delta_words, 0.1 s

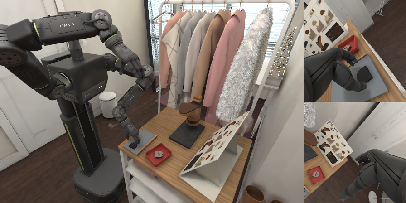R -83 234 571, 0 100 0, 90 0 -43, 81, tips 13 -10 103, 18 89 104, 3 90 105, -11 90 102, -24 88 86. L -128 707 676, 0 100 1, -85 0 52, 53, tips 12 -7 104, 20 -72 105, 5 -72 105, -8 -34 56, -18 -33 50. Base. Camera 761, -1 53 85, 100 1 0

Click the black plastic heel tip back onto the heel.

R right 0 L left 3 down 11 tipaway 0 open 1t500500500i500500500m500500500l500500500 B500500500
